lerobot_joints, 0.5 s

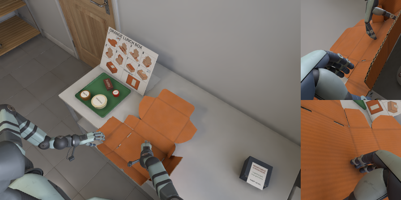R joints 85 27 69 95 29 21 -74, 520 -21 12, 3 3 -100, 75 66 4, 81, tips 12 -13 102, 18 88 105, 3 92 105, -11 90 103. L joints 88 73 25 130 -45 18 -123, 396 208 46, 44 -25 -86, -75 42 -51, 57, tips 12 -5 104, 17 -74 105, 3 -75 105, -10 -76 102. Torso joints 683. Base. Camera 199 -331 1166, 44 37 -82, 64 -77 0
{"right_j1.pos": 84.7, "right_j2.pos": 27.4, "right_j3.pos": 68.9, "right_j4.pos": 94.8, "right_j5.pos": 28.8, "right_j6.pos": 20.9, "right_j7.pos": -73.8, "right_grip.pos": 100, "right_thumb_x.pos": 12.0, "right_thumb_y.pos": -12.9, "right_thumb_z.pos": 102.2, "right_index_x.pos": 17.9, "right_index_y.pos": 88.0, "right_index_z.pos": 104.6, "right_middle_x.pos": 3.3, "right_middle_y.pos": 91.5, "right_middle_z.pos": 105.2, "right_ring_x.pos": -10.5, "right_ring_y.pos": 90.4, "right_ring_z.pos": 102.5, "left_j1.pos": 88.1, "left_j2.pos": 73.1, "left_j3.pos": 25.2, "left_j4.pos": 130.2, "left_j5.pos": -45.1, "left_j6.pos": 18.0, "left_j7.pos": -123.2, "left_grip.pos": 71, "left_thumb_x.pos": 12.3, "left_thumb_y.pos": -5.0, "left_thumb_z.pos": 104.4, "left_index_x.pos": 17.4, "left_index_y.pos": -74.3, "left_index_z.pos": 105.1, "left_middle_x.pos": 3.1, "left_middle_y.pos": -75.4, "left_middle_z.pos": 105.3, "left_ring_x.pos": -10.4, "left_ring_y.pos": -76.4, "left_ring_z.pos": 102.2, "t1.pos": 683.0, "forward.pos": 0.0, "left.pos": 0.0, "turn_left.pos": 0.0}

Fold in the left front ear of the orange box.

{"right_j1.pos": 83.8, "right_j2.pos": 27.1, "right_j3.pos": 68.4, "right_j4.pos": 93.8, "right_j5.pos": 28.2, "right_j6.pos": 20.5, "right_j7.pos": -74.4, "right_grip.pos": 93, "right_thumb_x.pos": 15.1, "right_thumb_y.pos": -2.9, "right_thumb_z.pos": 105.4, "right_index_x.pos": 17.8, "right_index_y.pos": 88.6, "right_index_z.pos": 104.5, "right_middle_x.pos": 3.6, "right_middle_y.pos": 92.1, "right_middle_z.pos": 105.5, "right_ring_x.pos": -10.5, "right_ring_y.pos": 90.3, "right_ring_z.pos": 102.5, "left_j1.pos": 90.4, "left_j2.pos": 64.0, "left_j3.pos": 29.7, "left_j4.pos": 132.9, "left_j5.pos": -45.8, "left_j6.pos": 29.5, "left_j7.pos": -120.1, "left_grip.pos": 75, "left_thumb_x.pos": 12.3, "left_thumb_y.pos": -2.8, "left_thumb_z.pos": 104.2, "left_index_x.pos": 17.4, "left_index_y.pos": -75.3, "left_index_z.pos": 105.0, "left_middle_x.pos": 3.1, "left_middle_y.pos": -75.9, "left_middle_z.pos": 105.3, "left_ring_x.pos": -10.4, "left_ring_y.pos": -76.3, "left_ring_z.pos": 102.3, "t1.pos": 682.3, "forward.pos": 0.0, "left.pos": -0.1, "turn_left.pos": 0.0}
